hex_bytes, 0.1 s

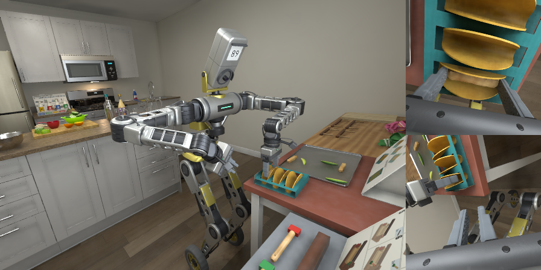R 98 350 679, 58 67 47, -52 74 -42, 17. L 282 424 776, 0 100 0, -70 0 -72, 84. Base. Camera 468, -2 29 96, 100 6 0

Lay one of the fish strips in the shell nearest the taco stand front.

800800800800800800D818088058388008008003D6800800800
